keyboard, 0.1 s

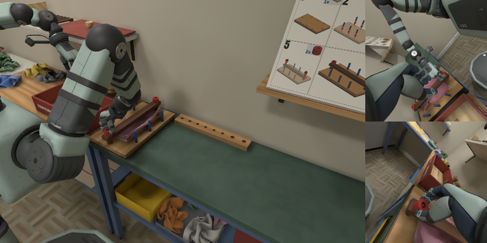R -287 604 778, -10 99 -3, -72 -5 69, 21, tips 12 21 104, 21 55 106, 5 54 106, -8 36 47. L -399 399 848, 0 100 -1, -83 1 55, 20, tips 13 -22 105, 17 -56 105, 4 -55 105, -10 -56 102. Base. Camera 694, 1 58 81, 100 -2 0

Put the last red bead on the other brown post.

R> a1 f1 x15 L> x1
